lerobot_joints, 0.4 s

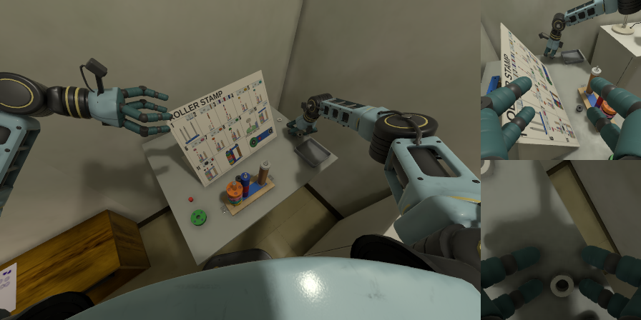R joints 78 38 -105 44 -83 51 -79, 641 -389 1, 27 -2 -96, -7 -100 0, 35, tips 19 -25 109, 19 26 110, -19 25 110, -19 -26 110. L joints 40 56 -23 112 115 -67 49, 473 125 326, 17 -90 -41, -98 -19 0, 59, tips 19 38 131, 19 -38 131, -19 -37 131, -19 38 131. Torso joints 658. Base. Head -9 55. Camera 125 -12 586, 56 -9 -82, -16 -99 0
{"right_j1.pos": 77.7, "right_j2.pos": 38.3, "right_j3.pos": -105.4, "right_j4.pos": 44.5, "right_j5.pos": -83.3, "right_j6.pos": 51.2, "right_j7.pos": -78.9, "right_grip.pos": 31, "right_thumb_x.pos": 18.6, "right_thumb_y.pos": -25.2, "right_thumb_z.pos": 109.4, "right_index_x.pos": 18.6, "right_index_y.pos": 25.6, "right_index_z.pos": 110.1, "right_middle_x.pos": -18.6, "right_middle_y.pos": 25.4, "right_middle_z.pos": 110.2, "right_ring_x.pos": -18.6, "right_ring_y.pos": -25.5, "right_ring_z.pos": 110.2, "left_j1.pos": 40.1, "left_j2.pos": 56.1, "left_j3.pos": -22.8, "left_j4.pos": 111.7, "left_j5.pos": 115.3, "left_j6.pos": -67.3, "left_j7.pos": 49.1, "left_grip.pos": 53, "left_thumb_x.pos": 18.6, "left_thumb_y.pos": 37.9, "left_thumb_z.pos": 131.1, "left_index_x.pos": 18.6, "left_index_y.pos": -37.7, "left_index_z.pos": 131.2, "left_middle_x.pos": -18.6, "left_middle_y.pos": -37.3, "left_middle_z.pos": 130.7, "left_ring_x.pos": -18.6, "left_ring_y.pos": 37.7, "left_ring_z.pos": 130.7, "t1.pos": 657.8, "forward.pos": 0.0, "left.pos": 0.0, "turn_left.pos": 0.0, "pan.pos": -9.2, "tilt.pos": 55.4}

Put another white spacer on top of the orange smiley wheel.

{"right_j1.pos": 76.9, "right_j2.pos": 37.6, "right_j3.pos": -105.3, "right_j4.pos": 43.3, "right_j5.pos": -83.2, "right_j6.pos": 50.6, "right_j7.pos": -79.4, "right_grip.pos": 23, "right_thumb_x.pos": 18.6, "right_thumb_y.pos": -20.2, "right_thumb_z.pos": 109.4, "right_index_x.pos": 18.6, "right_index_y.pos": 21.6, "right_index_z.pos": 109.1, "right_middle_x.pos": -18.6, "right_middle_y.pos": 21.2, "right_middle_z.pos": 108.8, "right_ring_x.pos": -18.6, "right_ring_y.pos": -21.4, "right_ring_z.pos": 108.8, "left_j1.pos": 40.2, "left_j2.pos": 55.9, "left_j3.pos": -23.0, "left_j4.pos": 111.5, "left_j5.pos": 115.2, "left_j6.pos": -67.4, "left_j7.pos": 49.0, "left_grip.pos": 54, "left_thumb_x.pos": 18.6, "left_thumb_y.pos": 37.7, "left_thumb_z.pos": 131.1, "left_index_x.pos": 18.6, "left_index_y.pos": -38.0, "left_index_z.pos": 131.2, "left_middle_x.pos": -18.6, "left_middle_y.pos": -37.0, "left_middle_z.pos": 130.8, "left_ring_x.pos": -18.6, "left_ring_y.pos": 37.9, "left_ring_z.pos": 130.8, "t1.pos": 657.7, "forward.pos": 0.1, "left.pos": 0.0, "turn_left.pos": 0.0, "pan.pos": -9.2, "tilt.pos": 55.3}
